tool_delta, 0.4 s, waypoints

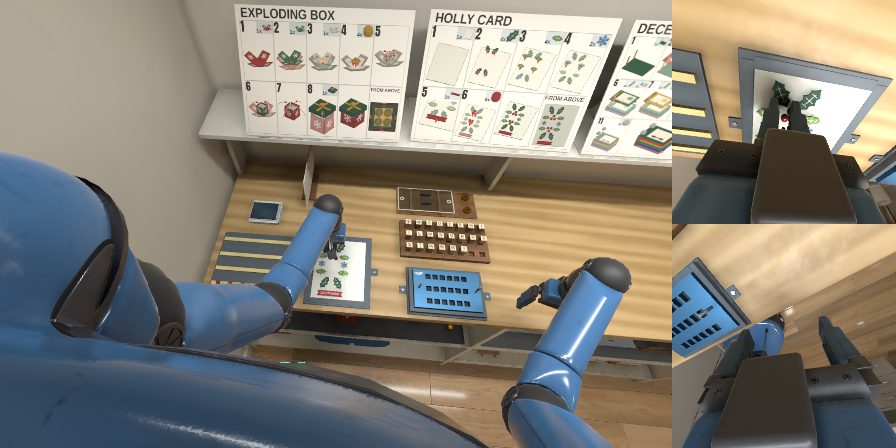R 529 802 241, 0 100 0, 92 0 -39, 94. L -20 895 469, 0 100 0, 100 0 -9, 17. Base. Head 23 58. Camera 919, 0 85 53, 100 0 0

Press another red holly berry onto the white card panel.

R500500500 L500500500500500500500 B500500500
